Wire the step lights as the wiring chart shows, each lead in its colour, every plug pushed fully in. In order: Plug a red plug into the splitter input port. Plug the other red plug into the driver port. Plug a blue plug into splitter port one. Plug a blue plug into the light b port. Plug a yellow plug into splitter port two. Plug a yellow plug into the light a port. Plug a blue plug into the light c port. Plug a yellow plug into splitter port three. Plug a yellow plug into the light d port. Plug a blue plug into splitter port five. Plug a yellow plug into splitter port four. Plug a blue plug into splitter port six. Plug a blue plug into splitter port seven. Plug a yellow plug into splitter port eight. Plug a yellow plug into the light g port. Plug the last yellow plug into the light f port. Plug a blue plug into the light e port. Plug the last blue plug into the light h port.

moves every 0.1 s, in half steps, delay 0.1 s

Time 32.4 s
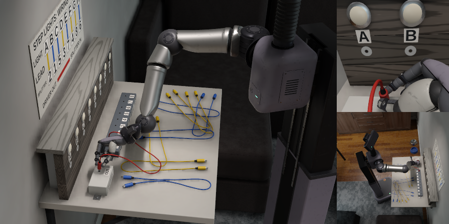C534 R448784590467563429409499542003t511528604i513549606m506537555r491535550e506708660

R498506501
R498504501
R498504501
R498504501
hold
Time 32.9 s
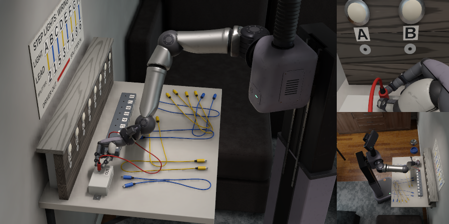C534 R447785591467563429409499542003t512528604i513549606m506537555r491535550e506709660

R500504500
hold
Rt500508498i502492497
Rt500509498i502491497r500500499
Rt500510497i502490496m500500499r500500498
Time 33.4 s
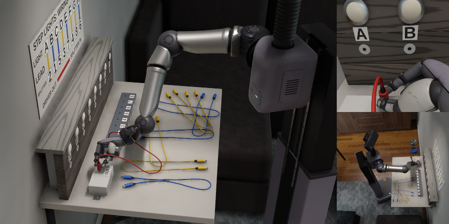C534 R447785591467563429409499542002t512528604i513549606m506537555r491535550e506709660

Rt500517494i502484493r500500499
R502504499t502526489i504475488
R502506499t502529487i505473486m500500499r500501499
R504508498m500501499
R504512498i505473485m500501499
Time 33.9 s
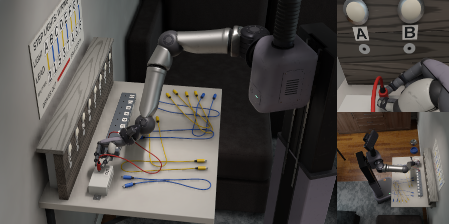C534 R447785591467563429409499542001t512529604i514548606m506537554r491536548e506709660

R501514497r500500499
R501514497
hold
hold
hold
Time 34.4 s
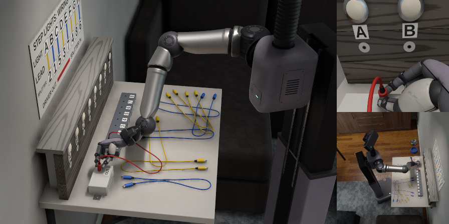C534 R447786591467562429409499542001t512529604i514547606m506538554r491536547e506710660

R502514499
R502516499
R502520499
R502524499
hold
hold
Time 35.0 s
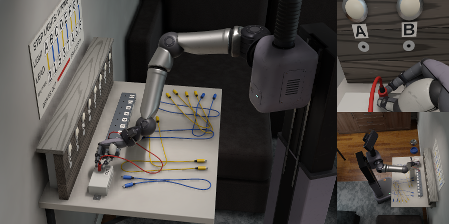C534 R448786591466562429409499542001t513529604i514547606m506538554r491536547e506710660

hold
R500520496
R498522496
hold
hold
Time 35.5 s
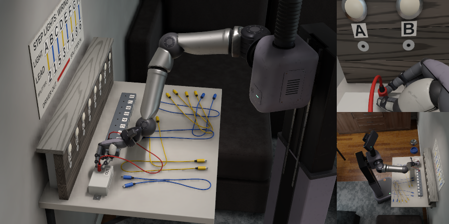C534 R447787591466562429409499542001t513529604i514547606m506538554r491536547e506711660

hold
hold
R500510496t500515495i502486495
R500506496t500499500i500499500
R500504496t500498500i500501500
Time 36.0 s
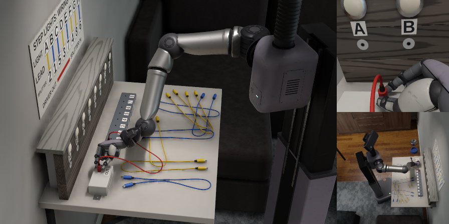C534 R447788591467562429409499542002t514529605i515548606m506538554r491536547e506711660

R502500499t499497500i499502499
R510488513t499497499i499503499
R519474533t500493499i499508499m500499502r500499502
R530452548504494498500t500494500i499509500m500499504r500498505
R535434550511486495500i499507500m500500505r500498505
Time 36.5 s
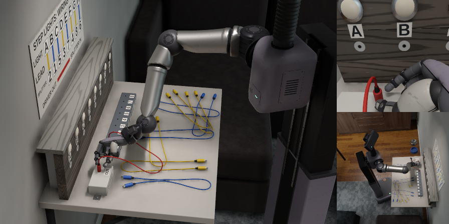C534 R449785594467563429409499542011t513522604i514554605m506537555r491535548e506709662

R536418532525470491500t499498500i499503500m500500505r500499505
R533414510539452489500m499500504r500500504
R533418490551436491500m499499503
R535428480558428492500m500500502
R539442474563424499500
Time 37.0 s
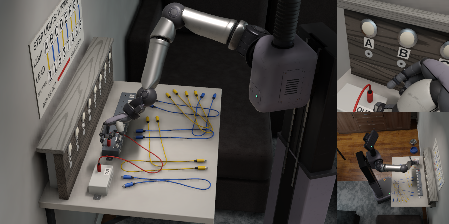C534 R456769599491579440401498513016t513520604i513559605m505537561r491534555e509688670

R541454469564424507500m500500501
R546470465563424514500i500499500
R548484459562424521500
R545498454559424529500
R540512452557424534500
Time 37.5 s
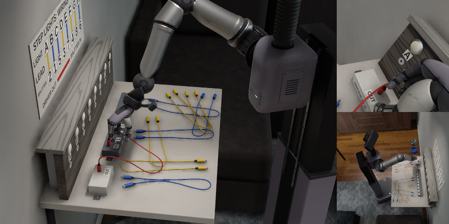C534 R466762593505598481410497457016t513519604i513559605m505536562r491534555e515664649

R531530456551424541500
R523546464544422546500
R519560474537422549500
R516570482531422554500
R515580489524426555500
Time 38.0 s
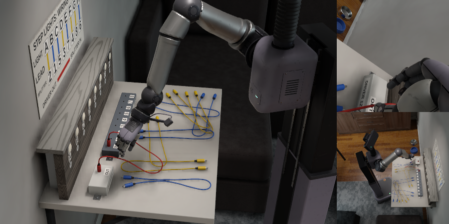C534 R470770587475596511448496414016t513519604i513559605m505536562r491534555e517664631

R516586493518428555500r500500501
R515590495509440546500
R512588497505454535500
R508578499501474522500
R504564500500488511500
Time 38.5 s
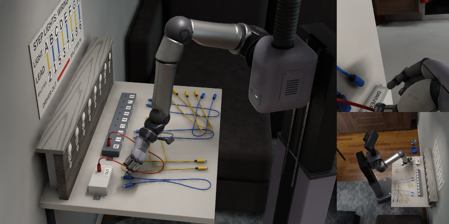C534 R472787585441581501492495400016t512519604i513559605m505536562r491534556e511680625

R504540498
hold
R502508499
hold
hold
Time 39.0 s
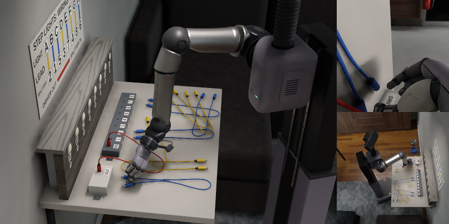C534 R472793585438579499496495400016t512519604i513559605m505536562r491534556e510688624

hold
R499508498
R497514497
R497516503
R498512514
R501508526
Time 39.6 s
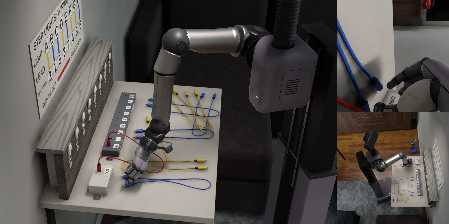C534 R471795585439579499496495400016t512519604i513559605m505536562r491534556e509690624

R503506531
R504508529
R503512521
R503518512
R502522504
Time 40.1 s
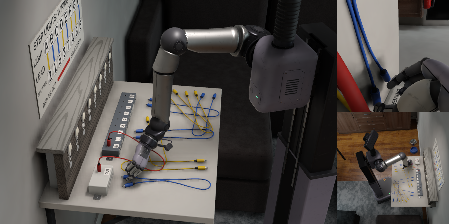C534 R471796591438579499496495400016t512519604i513559605m505536562r491534556e508691627

R500522500
R500518500
R502512499
hold
Ri500499500
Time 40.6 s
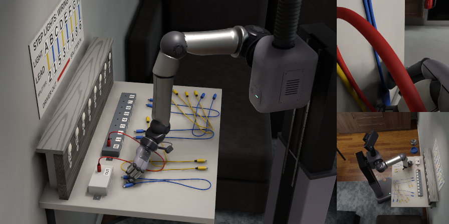C534 R472799591438579499496495400015t510520604i513559605m505536562r491534556e508694627

R500508500500500500500t503504500i501495499m500500499r500500499
Rt503508499i501490498m500500497r500500497
Rt504510498i502488497
Rt503510498m500500497
Rt503507499i501493499m500500497r500500498
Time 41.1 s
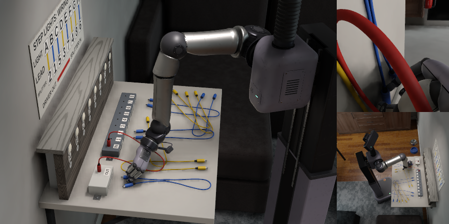C534 R472800591438578499495495400007t510525603i513553604m505536560r491534553e508694627

Rr500500498
Rt502505500i501494499m500500497r500500498
Rt502506499i501493498r500500498
R500508500i501492498m500500498r500500498
R500496500t502507498m500500498r500501498e500484509
R500474500r500501498
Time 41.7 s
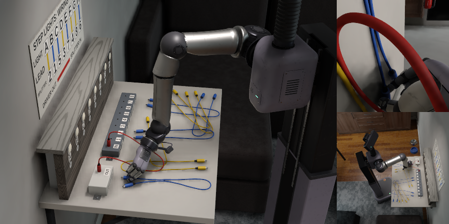C534 R472799591438578498496494400002t511529603i513551604m505536555r491534550e508694627

R497438503i501491497m500501498r500501498
R496398506501502497500t502504499i501495498
R494372516499508494500t501501500i500498500m500501500
R487358530499514487500m500500502r500500501
R479368551497528477500t501503499i501496499
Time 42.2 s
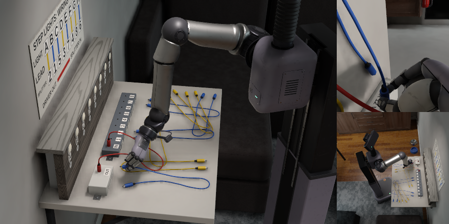C534 R471785593439579500494495400003t512528603i513550604m505537553r491535547e510680630

R470392570495544465500t501505499i501494498
R465426583491558454500t501507499i501493498
R462460587483568446500t501506499i501495499m500500499r500501499
R460486583476574445500t500503499i500497499
R464502577469576446500m500500501r500500501
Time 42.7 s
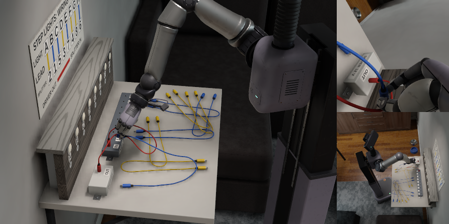C534 R465765607463592511462496408003t513528604i513550605m505537554r491536548e517661648

R468512571462578449500
R471518568457578453500t501504499
R474520566452578460500
R475524563448576466500
R479528562444576472500
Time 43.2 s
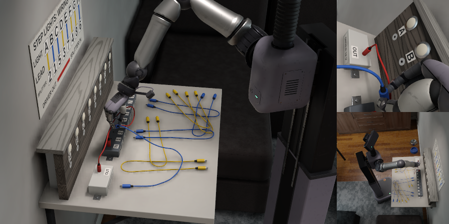C534 R459767622502600493417498444003t513528604i513550605m505537555r491536549e516668668

R483534560440576478500
R486538557437576486500t501505499i501495499
R488544553436576493500t501506499i501494499
R492550547437576501500t500504499i500496499
R493556544442574508500t501505499i501495499
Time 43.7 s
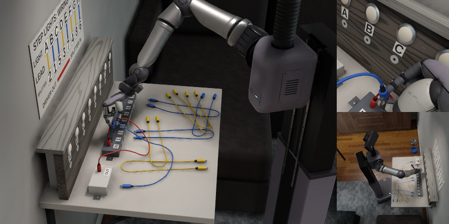C534 R455773633501586448400500497003t513528604i513549605m505537555r491536549e520686690

R495556539451564513500t501507498i501493498
R496552530464550512500t501508498i501492498m500500499r500500499
R499540518476532510500t501510497i501491497m500500498r500500498
Rt501509498i501492498
R502512499t501505499i501496499
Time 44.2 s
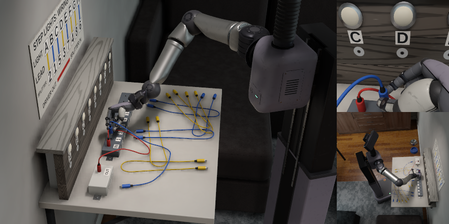C534 R453783639470564429408501539002t512528604i513549605m505537554r491536548e527708700

R501506497498502501500m500500501r500500501
Rt501506498i501495498m500500502
Rr500500502
R502502499
hold
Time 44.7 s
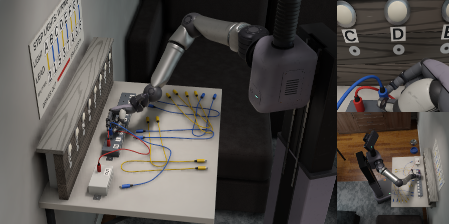C534 R453784639467561428409500542003t512528604i514549605m506537555r491536549e527709699

R502502499
R500508496
R499514494
R499518494
R501518497
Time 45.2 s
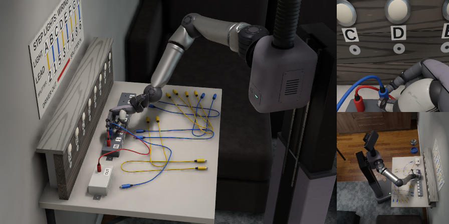C534 R453785639467562428409500542003t512528604i514549605m506537555r491536549e527710699

R501514502
R503512503
R503508501
hold
Rt501507498i501493498m500500501
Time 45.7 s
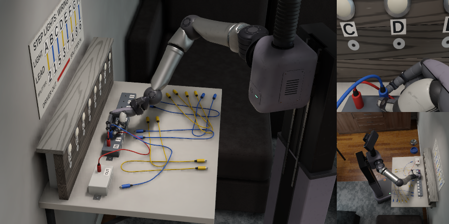C534 R453787639467561428409500542002t513528604i514549605m506537555r491536549e526711698

Rt501508498i501492498m499500500
Rt501509498i501491498m500500499r500500499
Rt501511497i501489496m500500498
Rt502518493i503482492
R503506497t503527488i505474486r500500499
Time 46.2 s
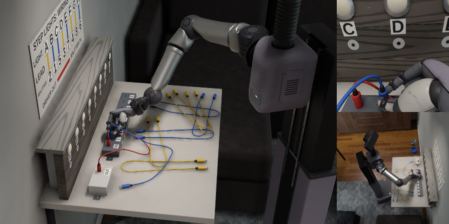C534 R453788639467561428409500542002t513528604i513549606m505537555r491536549e526711698

R503508497t503528487i505474486
R505510496m500501499
R503512497r500501499
R503514497
R501514497
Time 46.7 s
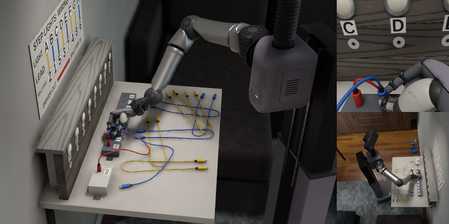C534 R453788639467561428409500542001t512530604i514548605m505538553r491536548e526711698

hold
hold
R501514497
R504516498
R504520498
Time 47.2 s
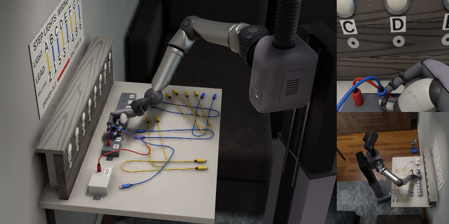C534 R453789639467561428409500542001t512530604i514548605m505538553r491537547e526712698

R504524498
hold
hold
hold
hold
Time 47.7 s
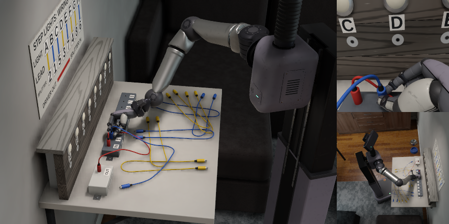C534 R453789640466561428409499542000t514530604i514548605m505538553r491537547e526712697

R500520496
R498520496
R498520496
R498520496
hold
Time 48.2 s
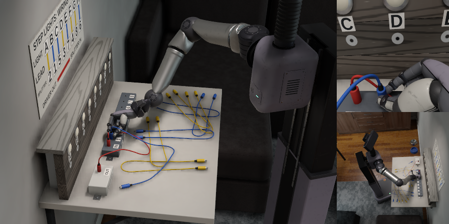C534 R453790640466561428409500542000t515530604i514548605m505538553r491537547e526713697

hold
R500510496
R500506496t500519492i502482491m500500501r500499501
R500504496t499503498i500498498m500499504r500498505
R502500499t498491500i499510500m500499506r500499506
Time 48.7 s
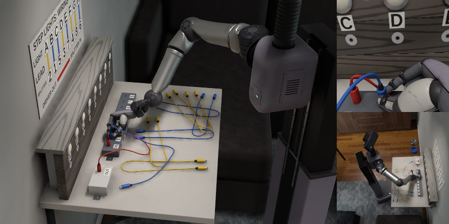C534 R453790640467561428409500542001t515530604i515548605m505538553r491536547e526713697

R508490514t497489500i497511500r500498506
R519476533t498489501i498511500m500500505r500499504
R531442545500496500500t499495501i498505500m500499504
R540414541500490500500i499500500
R540398522500480500500t500501500m500500501
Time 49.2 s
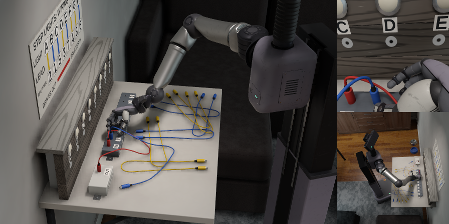C534 R455786644468562428409501542017t512519604i513560605m505537561r491534555e530710702

R537396499500472500500
R528406485498466501500
R522428480498468501500
R516452478498472501500
R514466476498476501500
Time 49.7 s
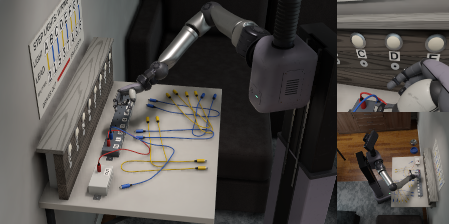C534 R463766646481562424403501525016t512519604i513559605m505537562r491534555e545703712

R509472476498478501500
R507474477499478503500
R506474480501480502500
R508474483501480502500
R514466468500466500500e468430477
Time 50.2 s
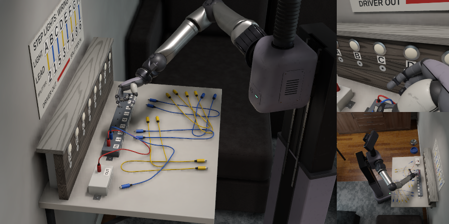C534 R466759641493561421400500508016t512519604i513559605m505537562r491534555e546699712

R524460439500444500500
R529458413505426502500
R529468393513414505500
R528480385525412511500
R523490383535414520500
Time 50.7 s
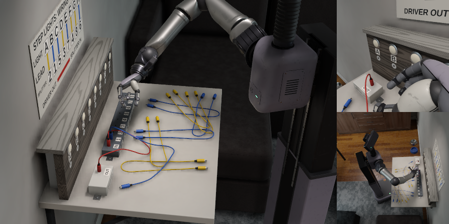C534 R472751629524564426405499469016t512519604i513559605m505537562r491534555e534683703

R515494386540418531500
R507498392542422541500
R501502397540426550500
R496508401536430556500
R495518408532432562500
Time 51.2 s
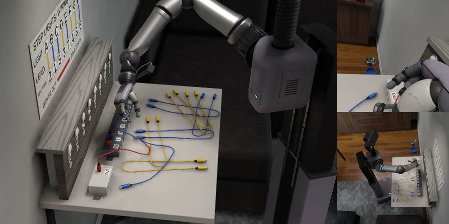C534 R475750608539587468440498420016t512519604i513559605m505537562r491534555e518671677

R493530414526434569500
R495544424519436573500
R497560434512438576500
R500576445504440579500
R502588455498442580500
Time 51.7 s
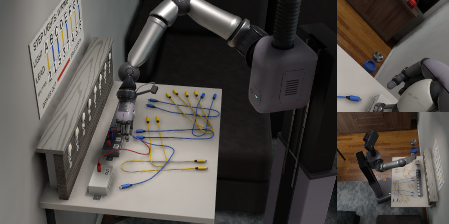C534 R472757591499600496486496401016t512519604i513559605m505537562r491534555e512671661

R505602463492446576500
R507612471488450571500
R507616477486460558500
R505614487487472545500
R504600494491484528500
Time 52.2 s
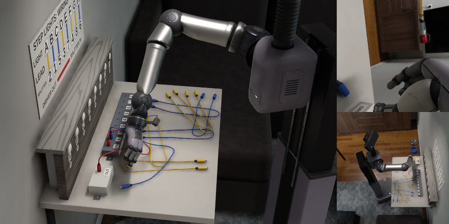C534 R471778583452586481528495404016t512519604i513559605m505537562r491534555e507694665

R502582499
R502556499
hold
R502514499
hold
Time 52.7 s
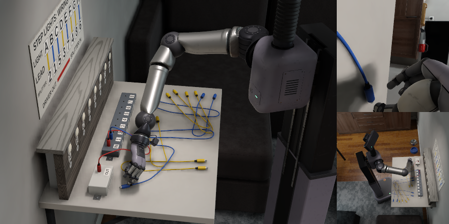C534 R471793581444579474536495407016t512519604i513559605m505537562r491534555e508714668

hold
hold
R499510498
R499518498500498500500
R500526496
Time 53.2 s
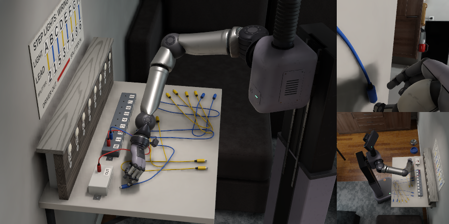C534 R471794581444579474535495407016t512519604i513559605m505537562r491534555e509715668

R500530496
R501530497
R501524497
R502518499
R502512499
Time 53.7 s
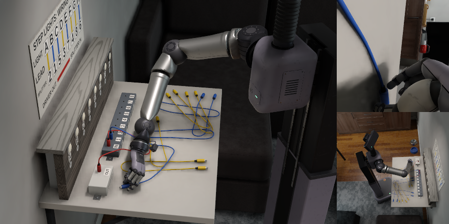C534 R471799581444579473536494407016t512519604i513559605m505537562r491534555e510721667

hold
Rt503500500
Rt503504500i500497500
Ri500496500
Ri500496500
Rt503505500i500495500
Ri500495500
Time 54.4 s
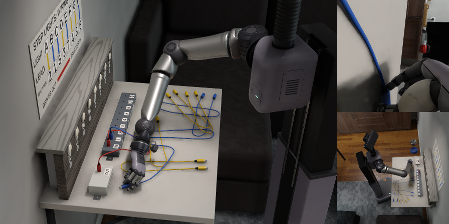C534 R471799581444578474536495407013t510521604i513556605m505537562r491534555e510722667

Rt503505500i501495500
Rt503505500i501494500
Rt503505500i501493500
Rt502505500i501492499
Rt502505500i501491499
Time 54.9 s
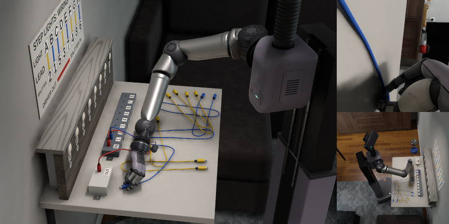C534 R471799581444578473536494407006t511526604i513552606m505537562r491534555e510722667

R498510501t502505500i502491499
Rt502503499i501492498
Rt502507498i502489496m500500498r500500499
Rt503511496i503485494m500500497r500500497
Ri502488495
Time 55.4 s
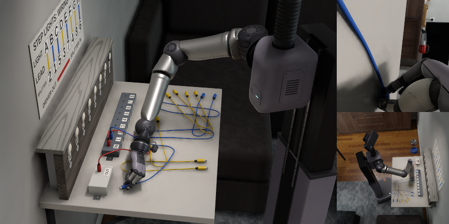C534 R471799581444578473536494407002t510527605i513548607m505537562r491534555e510722667

Ri502489495m500500497
Rr500500498
hold
Rt503512496m500500497r500500498
hold
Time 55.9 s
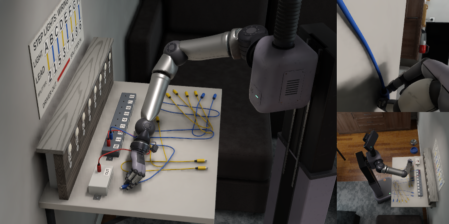C534 R471799581444578473536494407002t511528604i513548606m505537558r491534551e510722667

Rr500501498
R498498501t502511497m500500498r500501498
R498476501
R498440501
R498400501500504500500t502508498i501491497m500501498r500501498
